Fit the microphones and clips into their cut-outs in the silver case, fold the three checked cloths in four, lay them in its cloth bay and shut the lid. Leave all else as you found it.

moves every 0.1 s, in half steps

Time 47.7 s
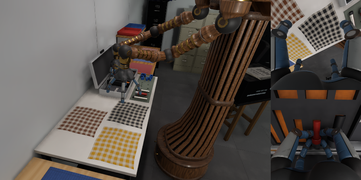C532 R465691624500600500417500444037t500478678i527502677m502535678r469498677e554588668 L490653490500600500502500600195t500610679i610500679m500390679r390500679e571606551

R501502499500498500500t502508496
R501498499500500500500t502508496
Rt502508496
Rt502508496
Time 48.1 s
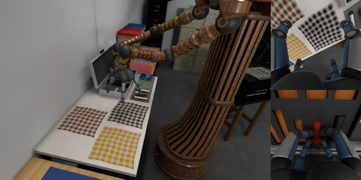C532 R465691624500600500417501444037t500478678i527502677m502535678r469498677e554588668 L490653490500600500502500600195t500610679i610500679m500390679r390500679e571606551

Rt502508496
Rt502508496
Rt502508496
Rt501505498i492496497m496492497r506504498
Rt500501499i498498499m498498499r502502499
Rt500499500i501500500m500501500r499500500
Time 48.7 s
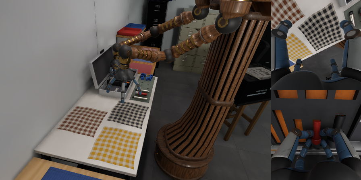C532 R465691624500600500417500444038t500478678i527503678m502536678r469497678e554588668 L490653490500600500502500600195t500610679i610500679m500390679r390500679e571606551

Rt500498500i501499500m500501500r498501500
Rt500498500i502499500m499502500r498501500
Rt500497500i502499500m499503500r498501500
Rt500489500i507499500m499508500r493501500
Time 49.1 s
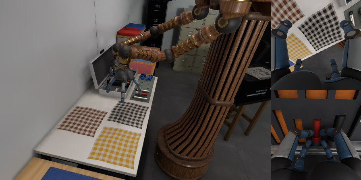C532 R465691624500600500417500444042t500476678i529502678m502537678r467498678e554588668 L490653490500600500502500600195t500610679i610500679m500390679r390500679e571606551

Rt500479501i513498501m498516501r487501501
Rt500477500i512498501m498517501r489502501
Rt500482500i509498501m498515501
Rt500494500i506499500m499511500
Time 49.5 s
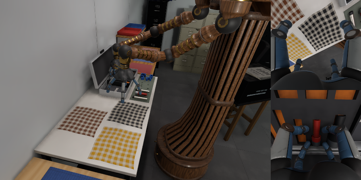C532 R465690624500600500417500444082t500452678i541500679m500553678r456499678e554588668 L490653490500600500502500600195t500610679i610500679m500390679r390500679e571606551

Rt500504500i504499500m499507500
Rt500507501i504500501m499503501
Ri501500501m500500501r498501501
Rm500499501
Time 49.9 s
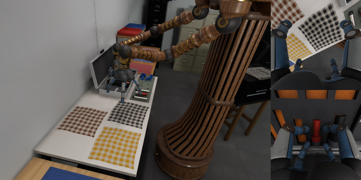C532 R465690624500600500417500444083t500456679i544500679m499558679r455500679e554588668 L490653490500600500502500600195t500610679i610500679m500390679r390500679e571606551

Rm500502500r500501500
Ri499500500m501495500r503500500
Rm501489500
Rm501488500
Rt500501500m500492500r501500500
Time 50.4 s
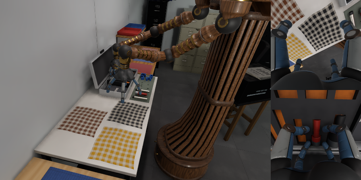C532 R465690624500600500417500444072t500457679i544500679m500548679r457500679e554588668 L490653490500600500502500600195t500610679i610500679m500390679r390500679e571606551

Rt500505498i493500498m500497498r507500498
Rt500508497i487500496m500494497r512500496
Rt500499500i500501500m500502500r499500500
Ri505500502m500498502
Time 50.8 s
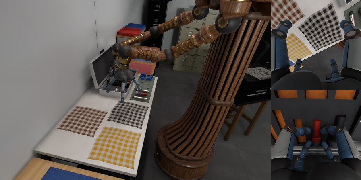C532 R465691624500600500417500444064t500461677i537500677m500545677r462500677e554588668 L490653490500600500502500600195t500610679i610500679m500390679r390500679e571606551

hold
Rt500497501m500497501
hold
Ri502500500
Rm500498500
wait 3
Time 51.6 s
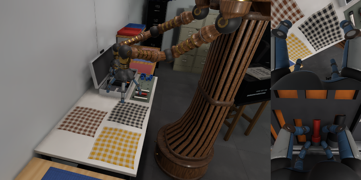C532 R465690624500600500417500444064t500458679i543500679m500541679r457500678e554588668 L490653490500600500502500600195t500610679i610500679m500390679r390500679e571606551

hold
Rt500501500
Rm500500501
hold
Rm500501500
R504498499t500497500i502500500m500504500r498500500
R504488499i501500500
R503474497t500498500m500504500
R504458496m500501500
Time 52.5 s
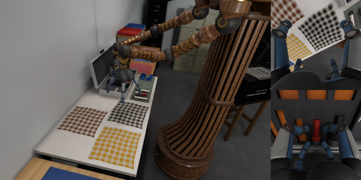C532 R465688624500600500417500444070t500455679i545500679m500545679r456500678e554588669 L490653490500600500502500600195t500610679i610500679m500390679r390500679e571606551

R512450489
R526450473
R540458455e501492510
R550476442e503500503
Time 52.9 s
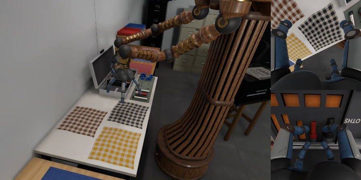C532 R470678618500600500417500444070t500455679i545500679m500545679r455500678e556585674 L490653490500600500502500600195t500610679i610500679m500390679r390500679e571606551

R556492440e504510496
R557500438
R555500438
R555500438
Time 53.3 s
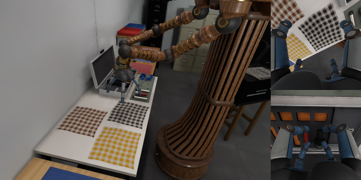C532 R482677605500600500417500444070t500455679i545500679m500545679r455500678e558588674 L490653490500600500502500600195t500610679i610500679m500390679r390500679e571606551

R557500438
R557498438e498512486
R555498438
R555498438
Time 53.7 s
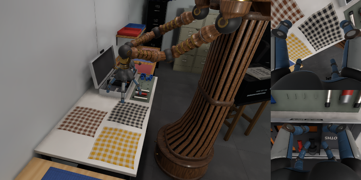C532 R493677592500600500417500444070t500455679i545500679m500545679r455500678e559592671 L490653490500600500502500600195t500610679i610500679m500390679r390500679e571606551

R557500438
R556500440
R557500438e494516473
R556498440e491514473
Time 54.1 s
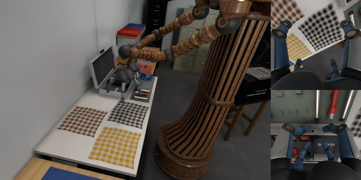C532 R506677578500600500417500444070t500455679i545500679m500545679r455500678e559596667 L490653490500600500502500600195t500610679i610500679m500390679r390500679e571606551

R556498440500502500500e493516469
R556500437
R555504438
R551518444
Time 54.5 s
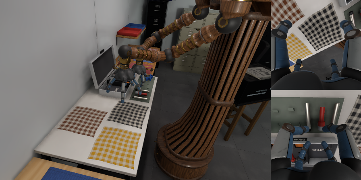C532 R518678565500600500416500445070t500455679i545500679m500545679r455500678e559600660 L490653490500600500502500600195t500610679i610500679m500390679r390500679e571606551

R544532453
R526544473
R512546486e505514485
R504536496
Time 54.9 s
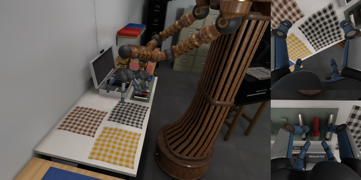C532 R524687558500600501417500445070t500455679i545500679m500545679r455500678e560605655 L490653489500600500502500600195t500610679i610500679m500390679r390500679e571606551

R503522500
R503508500
hold
hold
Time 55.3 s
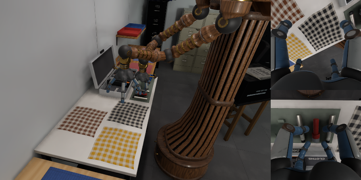C532 R524690558500600500417500445070t500455679i545500679m500545679r455500678e561606654 L490653490500600500502500600195t500610679i610500679m500390679r390500679e571606551

hold
R500504500
R500510500
R500518500
R500522500
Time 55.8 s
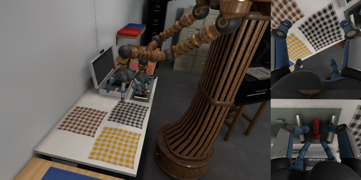C532 R523692558500600500417500445070t500455679i545500679m500545679r455500678e561607654 L490653490500600500502500600195t500610679i610500679m500390679r390500679e571606551

R500524500
R500524500
R501520499
R501512499
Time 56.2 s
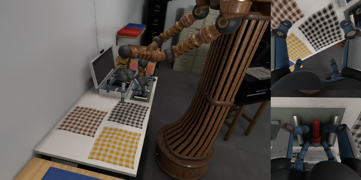C532 R523698558500600500417500445070t500455679i545500679m500545679r455500678e562609653 L490653490500600500502500600195t500610679i610500679m500390679r390500679e571606551

R501504499
hold
hold
Rt500505500i495500500m500495500r504500500
hold
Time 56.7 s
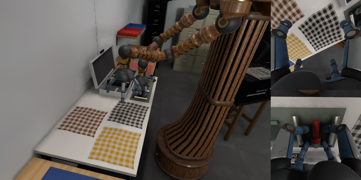C532 R523698558500600500417500445066t500458679i543500679m500543679r457500678e562609653 L490653490500600500502500600195t500610679i610500679m500390679r390500679e571606551

Rt500505500i495500500m500495500r504500500
Rt500505500i495500500m500495500r504500500
Rt500505500i495500500m500495500r504500500
Rt500505500i495500500m500495500r504500500
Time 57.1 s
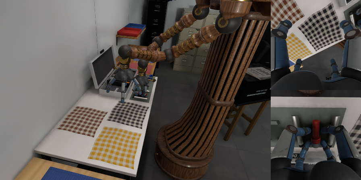C532 R523698558500600500417500445054t500464679i537500679m500538679r461500679e562609653 L490653490500600500502500600195t500610679i610500679m500390679r390500679e571606551

Rt500505500i495500500m500494500r504500500
Rt500505500i495500500m500500499r499500500
Rt500505500i495500500m500501499r499500500
Rt500505500i495500500
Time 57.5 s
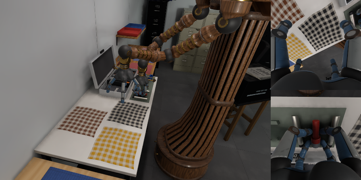C532 R523698558500600500417500445047t500470679i531500679m501537679r461500679e562609653 L490653490500600500502500600195t500610679i610500679m500390679r390500679e571606551

Rt500505500i495500500
Rt500505500i495500500
Rt500499500i494500500
Rt500502499i496500498m499497499r504500499
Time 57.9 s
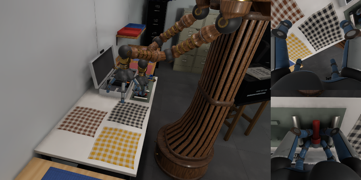C532 R523698558500600500417500445046t500473679i527501680m500538679r461500679e562609653 L490653490500600500502500600195t500610679i610500679m500390679r390500679e571606551

Rt500506497i491499495m499491497r510500497
Rt500511494i487499492m500486494r515500494
Rt500511495m500487495
Ri488497494r511503495
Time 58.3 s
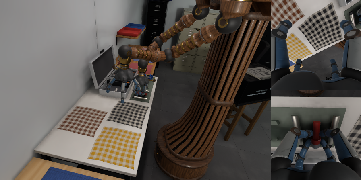C532 R523698558500600500417500445037t500476677i524503677m503533677r467497677e562609653 L490653490500600500502500600195t500610679i610500679m500390679r390500679e571606551

Ri489494495m496490497r509505497
Rt500507496i489493495m496490496
Ri489492495
hold
Rt500508496m495491496r508506496
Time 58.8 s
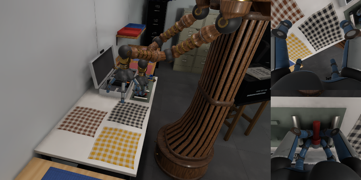C532 R523698558500600500417500445037t500476678i524503677m503532677r467497677e562609653 L490653490500600500502500600195t500610679i610500679m500390679r390500679e571606551

hold
Ri489491494r508507496
hold
Ri489490495m494491496r508508497
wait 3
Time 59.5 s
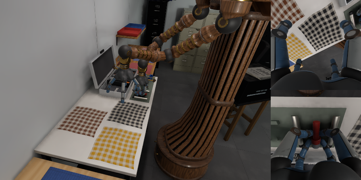C532 R523698558500600500417500445037t500476678i524502677m503533677r467498677e562609653 L490653490500600500502500600195t500610679i610500679m500390679r390500679e571606551

R503490500
R503478500t501508496i489490494m493491496r508509497
R501464499e488486505
R501452499e484482507
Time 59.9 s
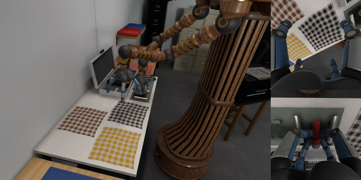C532 R523694559500600500417500445037t500476678i524502677m503533677r467498677e562608654 L490653490500600500502500600195t500610679i610500679m500390679r390500679e571606551

R501440499e484480507
R501432501t501508496m492490496e484478509
R494432511e484476515
R485438522e487474521
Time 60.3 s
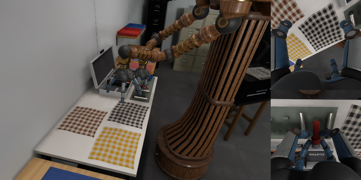C532 R523680560499600500417500445037t500476678i524502677m503533677r466498677e559603657 L490653489500600500502500600195t500610679i610500679m500390679r390500679e571606551

R472456537e495476527
R466478551t501508496m491490495r509510496e502478531
R461492558e504480534
R461496558e505482531
